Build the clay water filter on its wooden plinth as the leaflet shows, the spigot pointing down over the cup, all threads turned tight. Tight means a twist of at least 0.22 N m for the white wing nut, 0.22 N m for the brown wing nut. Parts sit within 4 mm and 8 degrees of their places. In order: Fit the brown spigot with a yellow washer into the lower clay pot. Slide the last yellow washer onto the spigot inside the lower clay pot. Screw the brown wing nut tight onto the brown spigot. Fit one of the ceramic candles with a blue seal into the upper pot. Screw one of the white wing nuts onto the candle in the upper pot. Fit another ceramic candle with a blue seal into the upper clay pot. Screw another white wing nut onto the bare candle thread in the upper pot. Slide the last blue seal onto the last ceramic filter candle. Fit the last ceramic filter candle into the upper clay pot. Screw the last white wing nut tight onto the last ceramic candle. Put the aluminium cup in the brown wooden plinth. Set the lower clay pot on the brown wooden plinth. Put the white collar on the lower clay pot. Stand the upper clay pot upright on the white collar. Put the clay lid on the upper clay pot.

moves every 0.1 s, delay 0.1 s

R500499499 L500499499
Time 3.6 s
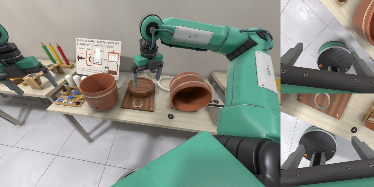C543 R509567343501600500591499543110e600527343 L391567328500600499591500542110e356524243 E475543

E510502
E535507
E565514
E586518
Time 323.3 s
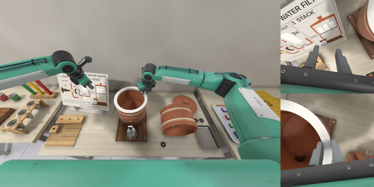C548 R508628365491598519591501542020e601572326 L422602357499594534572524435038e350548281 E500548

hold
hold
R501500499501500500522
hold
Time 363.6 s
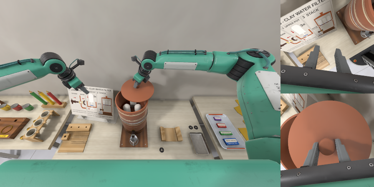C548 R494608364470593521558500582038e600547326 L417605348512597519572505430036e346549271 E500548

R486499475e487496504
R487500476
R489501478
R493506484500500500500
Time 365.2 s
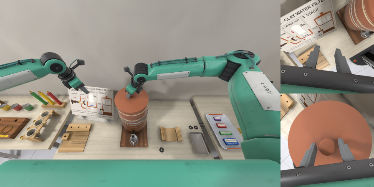C548 R485616351470593521558500582060e593550329 L418605349512597519572505430036e346549272 E500548

hold
R502497499
R501483498
R505470497500500501500e504484497
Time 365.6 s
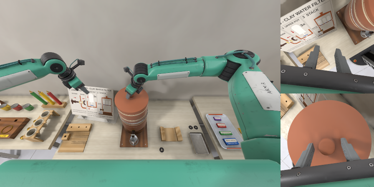C548 R485615351470593521558500582063e593549329 L418605349512597519572505430036e346549272 E500548

R523474492e524485490
R542485487e542492483
R552494482e550499478
R553495481e549500475
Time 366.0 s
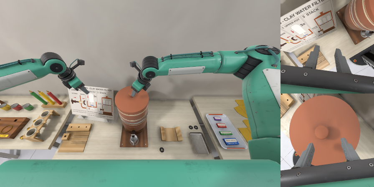C548 R497606348469593522558500582063e603544325 L418605349512597519572505430036e346549272 E500548

R552497481499500500500e547502472
R551497482e547502468
R549498483498500499500
R545499484
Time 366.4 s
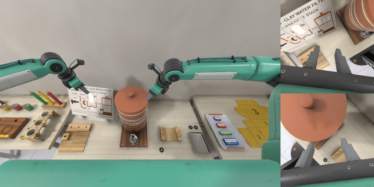C548 R518605340469593521558501582063e624544313 L417605349512597519572505430036e346549272 E500548

R536500483
R526500483501500499500
R514499489
R504499496501500500500
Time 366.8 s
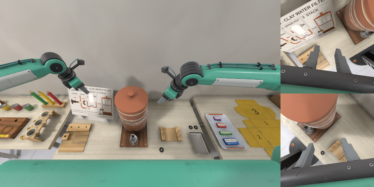C548 R532605334470593521558500582063e637546300 L417605349512597519572505430036e345549272 E500548

hold
hold
hold
hold
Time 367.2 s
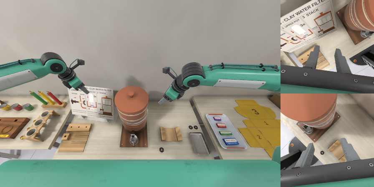C548 R532605333470593521558500582063e639546299 L417605349512597519572505430036e346549272 E500548

R501499498
hold
hold
hold
hold
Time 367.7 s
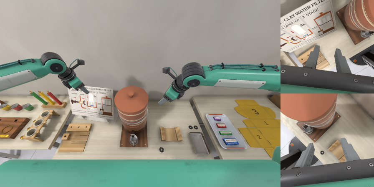C548 R532605333470593521558500582063e639546299 L417605349512597519572505430036e346549272 E500548

hold
hold
hold
hold
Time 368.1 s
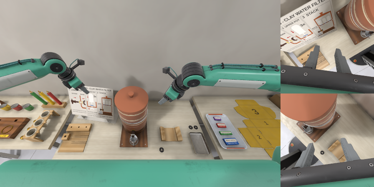C548 R532605333470593521558500582063e639546299 L417605349512597519572505430036e346549272 E500548

hold
hold
hold
hold
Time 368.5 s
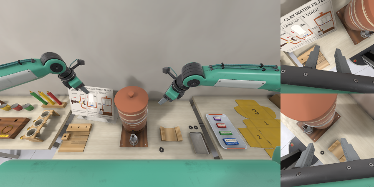C548 R532605333470593521558500582063e639546299 L417605349512597519572505430036e346549272 E500548

done
